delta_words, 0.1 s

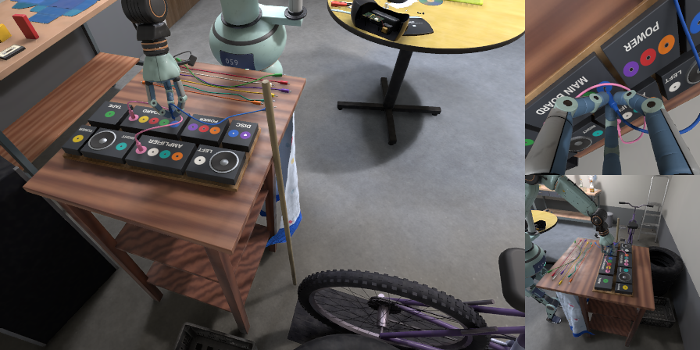R -267 524 656, 3 95 -30, 18 -30 -94, 7, tips 0 -14 145, 10 4 146, -10 3 146. Base. Camera 1478, -4 77 63, 100 5 0

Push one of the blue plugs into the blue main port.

R left 1 down 1 away 3 tipnear 7 tipright 1 close 7t500504498i491496495m509497495 B500500500
